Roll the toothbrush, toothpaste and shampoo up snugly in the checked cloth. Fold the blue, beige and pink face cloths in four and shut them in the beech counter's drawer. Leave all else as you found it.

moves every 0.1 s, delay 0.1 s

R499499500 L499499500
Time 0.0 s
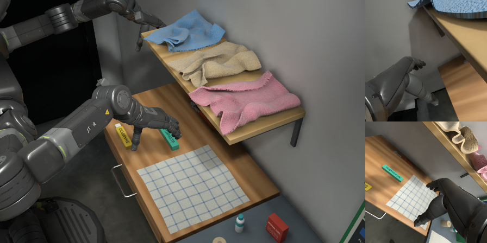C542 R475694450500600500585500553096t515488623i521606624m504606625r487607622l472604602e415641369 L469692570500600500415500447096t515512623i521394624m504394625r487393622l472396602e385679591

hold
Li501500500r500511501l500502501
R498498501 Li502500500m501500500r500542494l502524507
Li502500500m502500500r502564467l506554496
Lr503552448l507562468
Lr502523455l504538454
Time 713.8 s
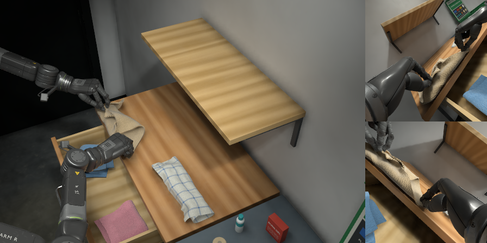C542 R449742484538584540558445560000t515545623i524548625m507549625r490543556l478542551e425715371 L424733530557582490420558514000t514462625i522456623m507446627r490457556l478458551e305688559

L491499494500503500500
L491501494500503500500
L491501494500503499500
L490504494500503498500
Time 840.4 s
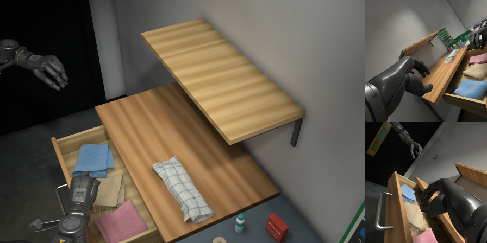C542 R421739442500577564500436577016t515530624i524561625m506560625r490540566l478539559e408697321 L389711534561574473432567529026t515474624i524433625m506433625r490460566l478461559e269675552

R480506499504508500500t499505500i500495500m500495500
R480507499504508500500t499505500i500495500m500495500
R480507499504508500500t500505500i500495500m500495500
R479507499504508500500t500505500i500495500m500495500
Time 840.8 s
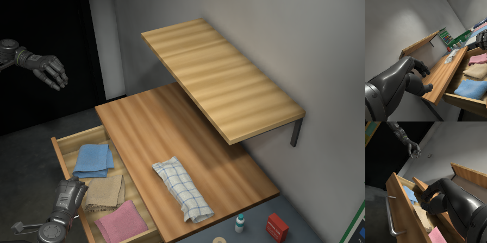C542 R412742442508573568508432572004t515536625i524555626m506554625r490540566l478539559e400707317 L389711534561574473432567529026t515474624i524433625m506433625r490460566l478461559e269675552

R479507499504509499500t500505500
R480507499504509499500i500499500m500499500
R481508499503509499500t500506498i499496499m500497499r500500499
R482509499503509499500t501512496i498494498m499494497r500500497l501501498
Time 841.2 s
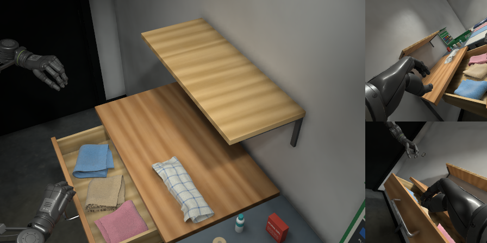C542 R404744442518569570517427567000t515540625i524551626m506551626r490540566l478539559e385720315 L389711534561574473432567529026t515474624i524433625m506433625r490460566l478461559e269675552

R482509499503508500500t502517493i498491496m499492495l501501497
R483510499502508500500t501508497i499496498m500496498r500500497
R484511499502508499500t501502499i500499499m500499499r500500497l501500498
R484513499502508499500t500502499r500500497l500500498
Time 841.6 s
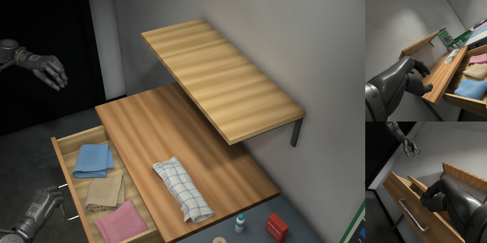C542 R397748442527566570524425562000t515543624i524550625m506550625r490540563l479540557e365730317 L389711534561574473432567529026t515474624i524433625m506433625r490460566l478461559e269675552

R485516499501507500500r500501498l500500498
R487518499501507500500l500501499
R490519499500507500500
R494520500499507500500
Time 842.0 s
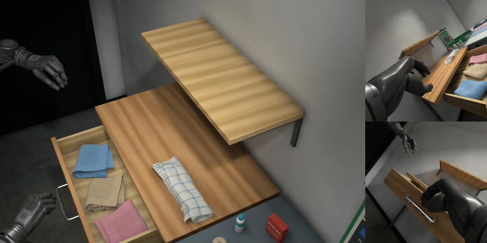C542 R391755441536564568530423557000t515542624i524551625m506550625r490541560l479540554e339736323 L388711534561574473432567529026t515474624i524433625m506433625r490460566l478461559e269675552

R498519501499506501500
R501517501499505501500
R502514501499504501500
R502510501499502501500
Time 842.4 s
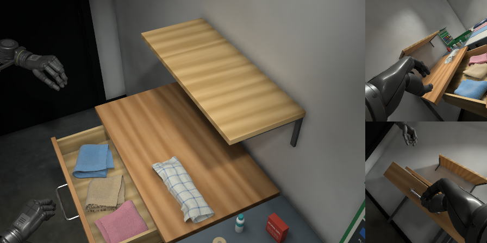C542 R390763442541566563535425556000t515542624i524551625m506550625r490541560l479541555e322738333 L388711534561574473432567529026t515474624i524433625m506433625r490460566l478461559e269675552

R502506501499501501500
R502503501499501501500
hold
hold
